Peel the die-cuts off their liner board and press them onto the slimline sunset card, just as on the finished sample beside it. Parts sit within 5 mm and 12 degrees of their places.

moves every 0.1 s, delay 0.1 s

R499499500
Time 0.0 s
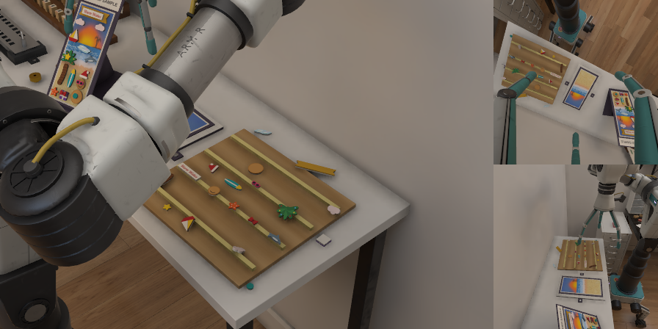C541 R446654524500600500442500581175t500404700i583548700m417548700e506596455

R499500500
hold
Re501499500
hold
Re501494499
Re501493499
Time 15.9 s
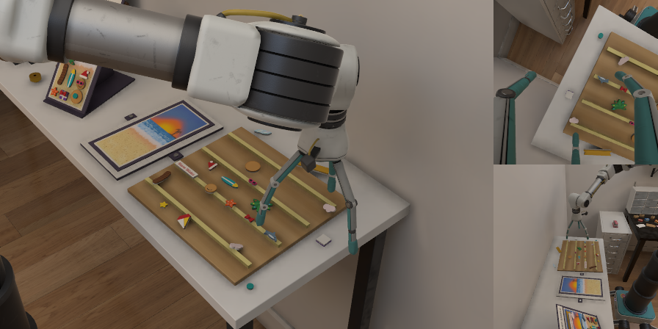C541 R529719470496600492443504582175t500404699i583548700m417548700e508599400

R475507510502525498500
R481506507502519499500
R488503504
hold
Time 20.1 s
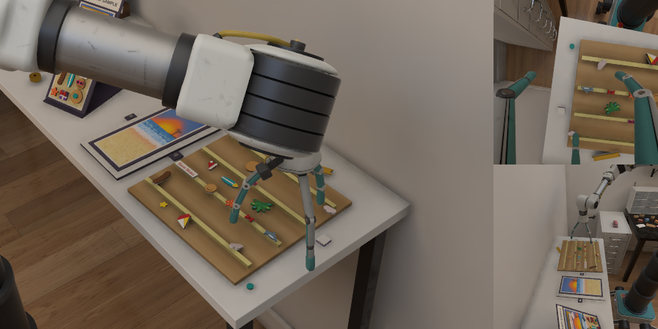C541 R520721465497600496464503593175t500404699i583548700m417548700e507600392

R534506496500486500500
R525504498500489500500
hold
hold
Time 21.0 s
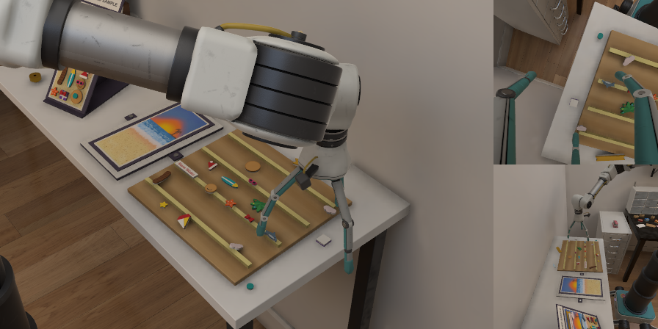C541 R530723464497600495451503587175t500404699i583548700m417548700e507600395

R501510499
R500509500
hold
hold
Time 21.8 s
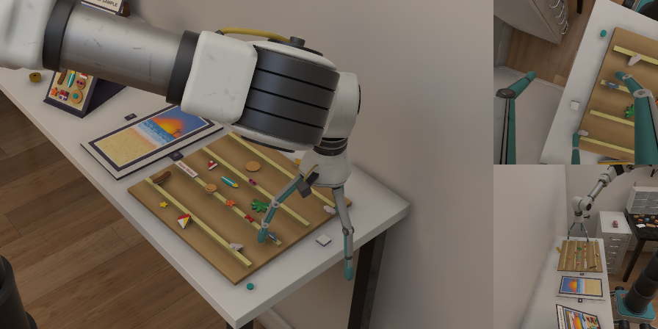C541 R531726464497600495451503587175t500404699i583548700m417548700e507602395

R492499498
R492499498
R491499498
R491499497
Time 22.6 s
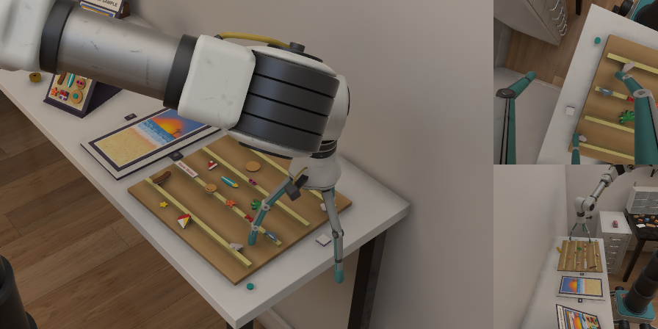C541 R526726462497600495451503587175t500404699i583548700m417548700e507602392

R490499497
R490499497
hold
R495498499
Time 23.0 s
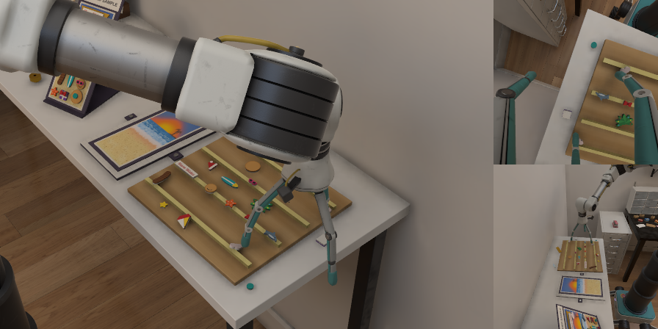C541 R523727461497600495451503587175t500404699i583548700m417548700e506602391

R499495500
R501491501
R501485501e501491496
R500481501e502488497
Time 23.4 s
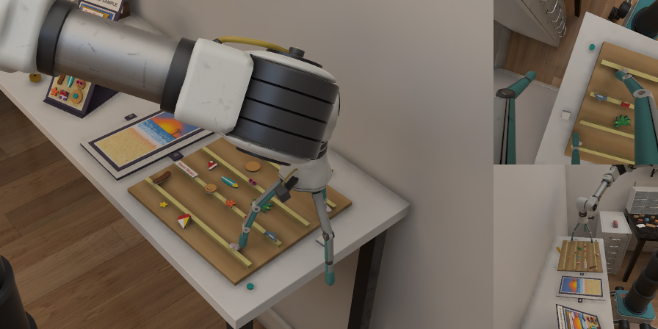C541 R523725461497600495451503587175t500404699i583548700m417548700e506601390

R498484500e501490495
hold
R498495500
hold
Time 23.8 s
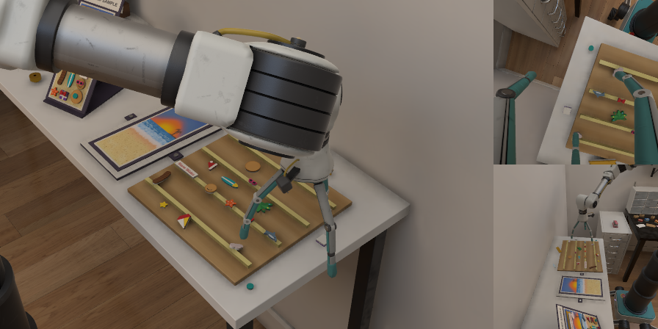C541 R523721461497600495451503587175t500404699i583548700m417548700e507598389

hold
hold
R509500502499495500500
R519501503498491500500
R528502505498487501500
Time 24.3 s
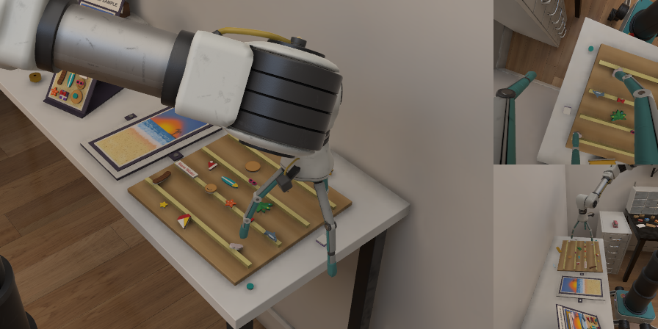C541 R524721461497600495449503586175t500404699i583548700m417548700e507598391

R529503505498486501500
R522502504498490501500
hold
hold
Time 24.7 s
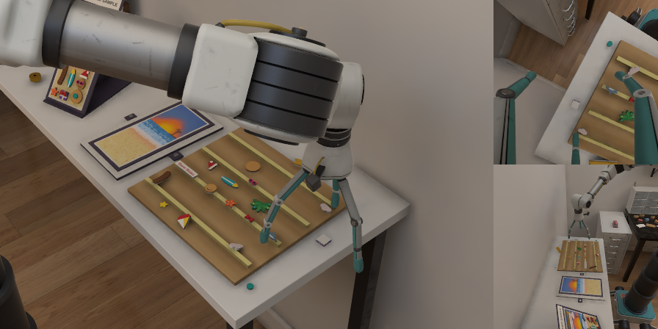C541 R533722462497600492438504578175t500404699i583548700m417548700e508599396

hold
hold
hold
R500504500
R501509499
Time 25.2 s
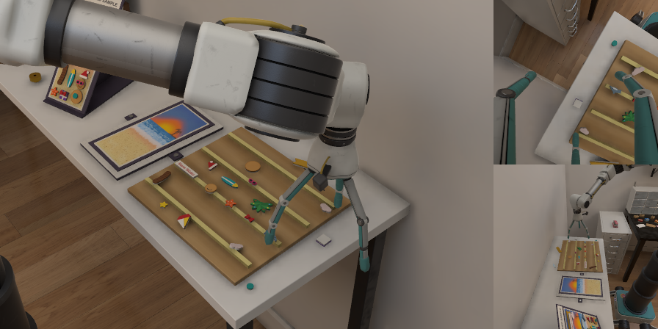C541 R534722462497600491437505578175t500404699i583548700m417548700e508599397

R501511499
R500510500
hold
R498502501
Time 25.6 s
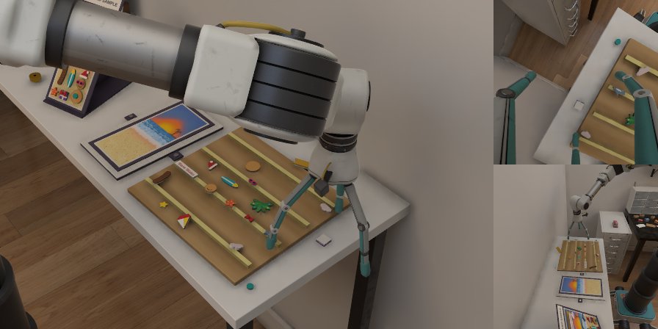C541 R534726462497600491437505578175t500404699i583548700m417548700e507601398

R496500500
R495499500
R494499500
R493498500
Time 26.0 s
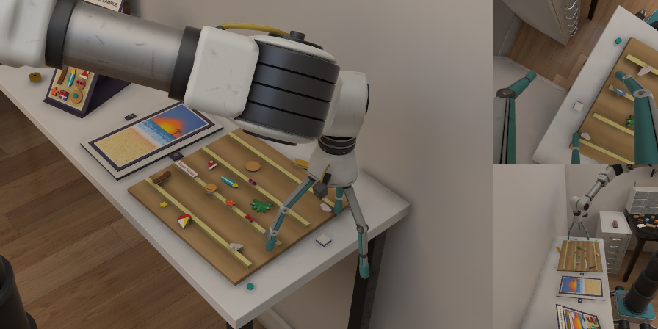C541 R534727462497600491437505578175t500404699i583548700m417548700e507602398

R492498500
R492498500
R491499501
R490499501
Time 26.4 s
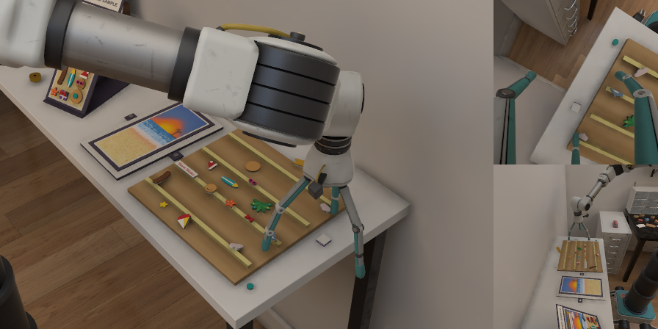C541 R532726462497600491437505578175t500404699i583548700m417548700e507602397

R489499501
R489498500
R489498500e500498498
R489499500e500498499
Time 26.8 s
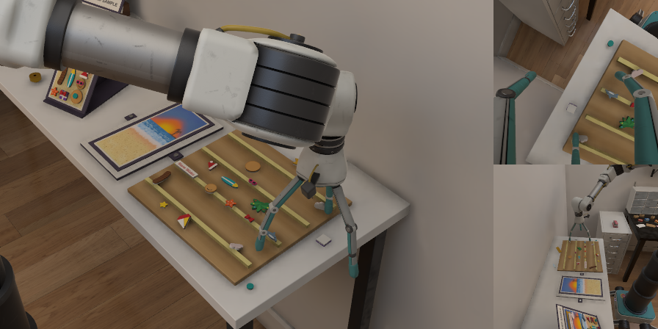C541 R529726462497600491437505578175t500404699i583548700m417548700e507602396

R490499501
R490499501
hold
R495498500
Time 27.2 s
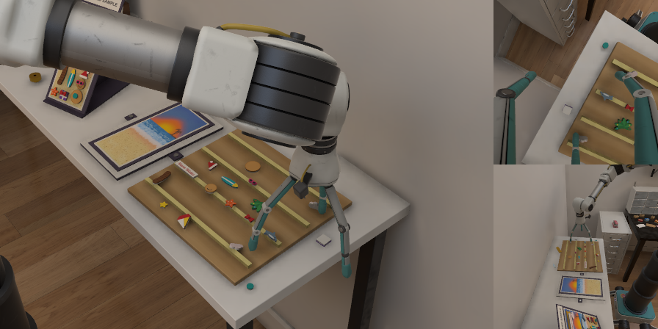C541 R526726463497600491437505578175t500404699i583548700m417548700e507601396

R499495500
R501491500
R501485500
R500481500
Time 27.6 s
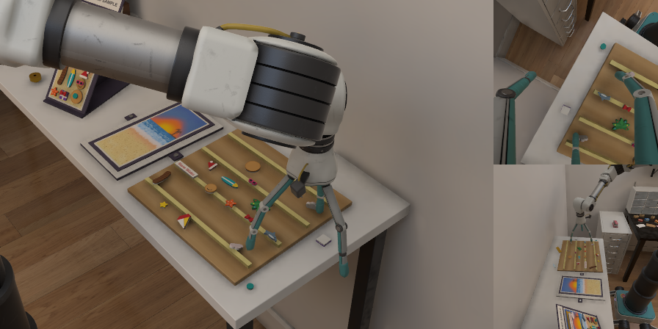C541 R526725463497600491437505578175t500404699i583548700m417548700e507600395

R499483500
hold
hold
hold
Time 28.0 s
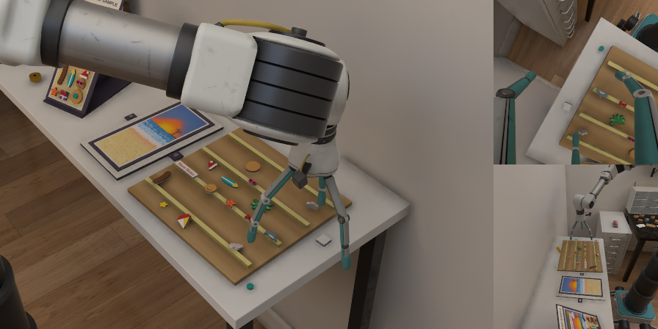C541 R526721462497600491437505578175t500404699i583548700m417548700e508598394

hold
R496499510
R494501519
R492504523
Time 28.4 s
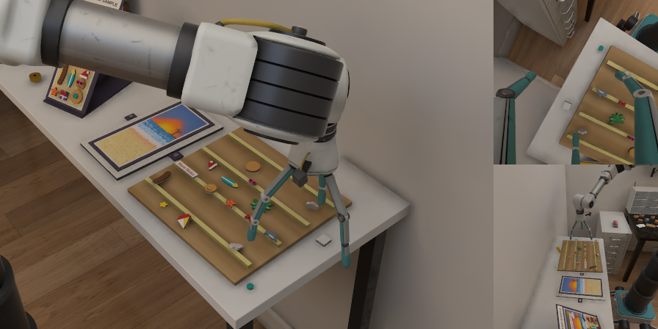C541 R526721465497600492437505578175t500404699i583548700m417548700e508599396

R492507520
R494509512
R496509506
R498506501
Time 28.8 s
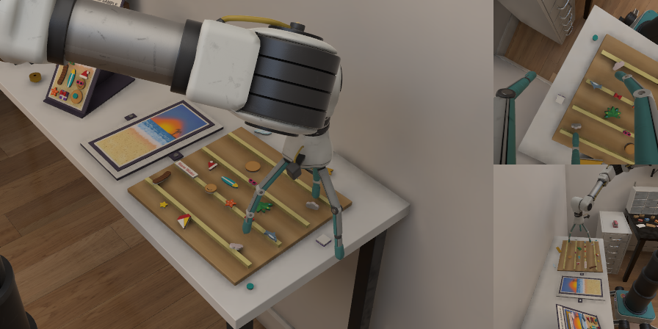C541 R524724470497600491437505578175t500404699i583548700m417548700e508601401

R498503499
R497500497
R496499495
R496499494
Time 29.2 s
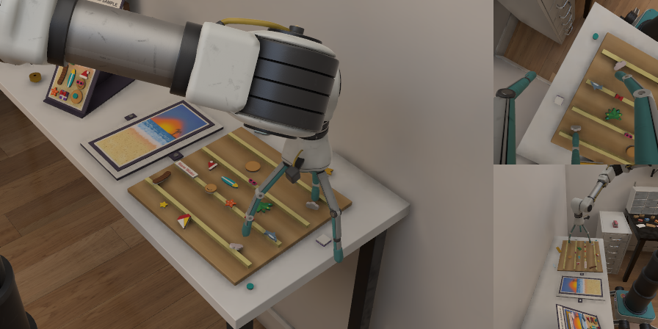C541 R524725469497600491437505578175t500404699i583548700m417548700e508602400

R496499493e500497493
R496499492e500497493
R496498493e500497493
Re500498495
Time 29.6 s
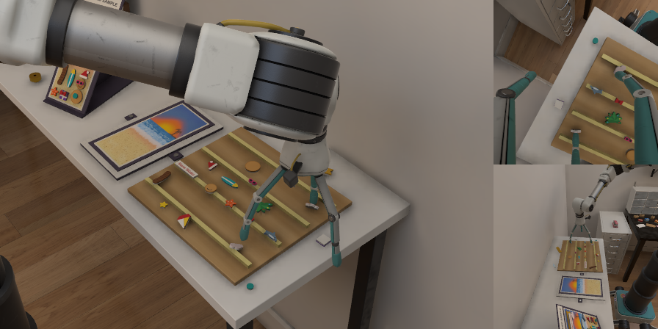C541 R523725467497600491437505578175t500404699i583548700m417548700e508601398

R497497498
R499495500
R500491501
R500486504
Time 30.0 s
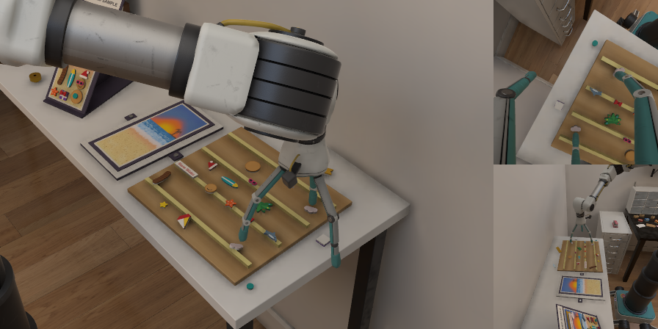C541 R523724466497600492437505578175t500404699i583548700m417548700e508600398

R500482505
R500485505
R500490503
hold
